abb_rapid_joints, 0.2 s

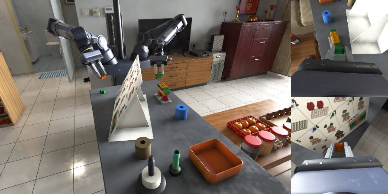R joints 50 49 67 79 127 -54 -21, 622 -287 202, 45 32 -84, 59 -81 1, 31. L joints 30 54 53 110 54 -35 75, 585 73 137, 69 -33 -64, -43 -91 1, 30. Torso joints 478. Base. Camera 1443 -394 483, -81 35 -47, 40 91 -2
T_ROB_R: MoveAbsJ [49.6,49.3,66.9,79.4,126.5,-54.5,-20.7], vmax, fine, tool0;
T_ROB_R: g_MoveTo 30.6;
T_ROB_L: MoveAbsJ [30.1,53.8,52.8,110.2,54.5,-34.6,74.8], vmax, fine, tool0;
T_ROB_L: g_MoveTo 30.3;
Set_torso [477.8];
Set_base [0.0,0.0,0.0];

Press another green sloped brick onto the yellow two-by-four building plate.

T_ROB_R: g_MoveTo 0.4;
T_ROB_L: MoveAbsJ [25.2,56.6,52.7,107.2,53.5,-44.5,82.1], vmax, fine, tool0;
T_ROB_L: g_MoveTo 0.1;
